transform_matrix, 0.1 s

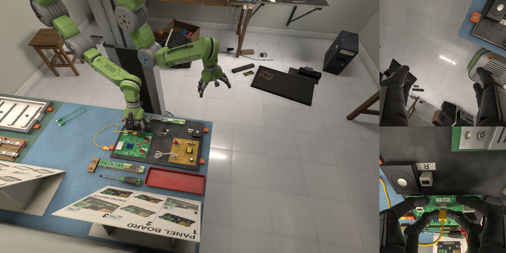R 361 163 42, 35 -1 -94, -1 100 -1, 44, tips 18 -30 130, 18 30 131, -18 13 144, -18 -13 143. L 125 524 175, -17 20 -96, 35 -90 -25, 126, tips 18 74 147, 18 -74 147, -18 -74 147, -18 74 147. Base. Camera 799 501 825, -55 -8 -83, -16 99 1
right matrix: -0.937 -0.006 0.348 0.361 -0.009 1.000 -0.009 0.163 -0.348 -0.012 -0.937 0.042; gripper: 0.044; thumb: 0.018 -0.030 0.130; index: 0.018 0.030 0.131; middle: -0.018 0.013 0.144; ring: -0.018 -0.013 0.143
left matrix: 0.923 0.345 -0.172 0.125 0.376 -0.905 0.201 0.524 -0.086 -0.250 -0.965 0.175; gripper: 0.126; thumb: 0.018 0.074 0.147; index: 0.018 -0.074 0.147; middle: -0.018 -0.074 0.147; ring: -0.018 0.074 0.147
base: 0.000 0.000 0.000

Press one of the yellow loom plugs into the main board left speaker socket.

right matrix: -0.941 -0.005 0.337 0.359 -0.010 1.000 -0.015 0.161 -0.337 -0.018 -0.941 0.034; index: 0.018 0.030 0.130; middle: -0.018 -0.005 0.136; ring: -0.018 0.004 0.137
left matrix: 0.923 0.345 -0.173 0.126 0.376 -0.905 0.201 0.525 -0.087 -0.250 -0.964 0.175
